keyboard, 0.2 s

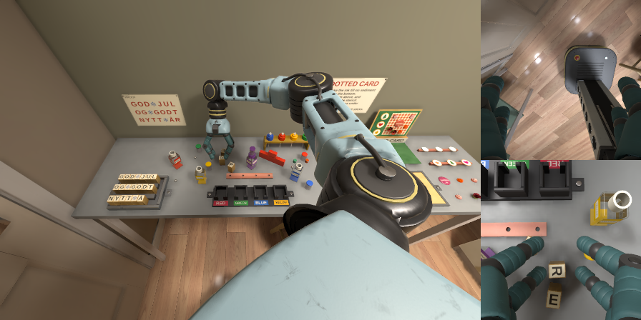R -77 511 456, -1 89 -45, -100 -1 -1, 32, tips 19 -25 132, 19 24 131, -19 24 131, -19 -24 131. L -344 295 -101, 0 100 0, 70 0 71, 112, tips 19 66 131, 19 -66 131, -19 -66 131, -19 66 131. Base. Head -46 50. Camera 592, 0 77 64, 100 0 0

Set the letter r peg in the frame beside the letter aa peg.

R> x1
